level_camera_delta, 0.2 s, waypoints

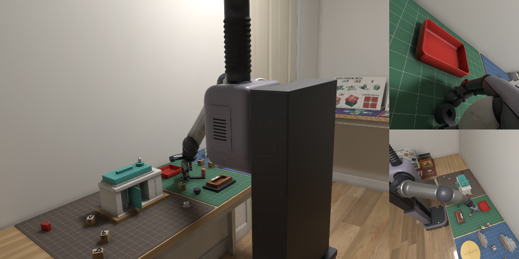R -65 538 1339, 1 100 0, -21 0 98, 39, tips 12 13 104, 20 65 105, 6 65 106, -9 34 55. Base. Camera 552, -1 23 97, 100 5 0

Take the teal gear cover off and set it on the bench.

R493469493500498500500t500500500i500500500m500500500r500500500 B500500500
